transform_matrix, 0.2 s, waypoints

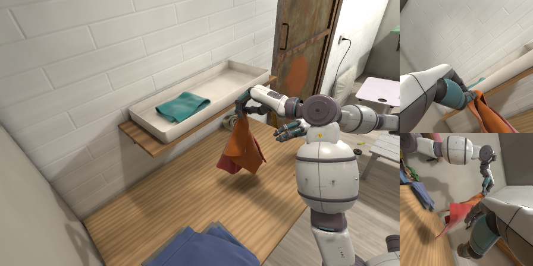R 704 -206 165, 79 31 -52, 21 66 72, 61, tips 21 17 153, 30 99 155, 6 99 154. L 835 2 417, 66 -14 -74, -71 22 -67, 0, tips 45 -61 148, 28 -69 155, 7 -57 149. Base. Camera 689 638 844, 36 -71 -61, -92 -37 -11
right matrix: -0.573 0.210 0.792 0.704 0.679 0.664 0.315 -0.206 -0.459 0.718 -0.523 0.165; gripper: 0.061; thumb: 0.021 0.017 0.153; index: 0.030 0.099 0.155; middle: 0.006 0.099 0.154
left matrix: -0.254 -0.706 0.661 0.835 -0.966 0.219 -0.137 0.002 -0.048 -0.673 -0.738 0.417; gripper: 0.000; thumb: 0.045 -0.061 0.148; index: 0.028 -0.069 0.155; middle: 0.007 -0.057 0.149
base: 0.000 0.000 0.000

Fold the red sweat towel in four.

right matrix: -0.515 0.065 0.855 0.703 0.584 0.757 0.294 -0.185 -0.627 0.651 -0.428 0.169; gripper: 0.058; thumb: 0.021 0.018 0.153; index: 0.030 0.097 0.155; middle: 0.006 0.097 0.154
left matrix: -0.186 -0.720 0.669 0.839 -0.981 0.169 -0.092 -0.001 -0.047 -0.674 -0.738 0.418; thumb: 0.026 -0.080 0.139; index: 0.029 -0.046 0.144
base: 0.001 0.000 0.000
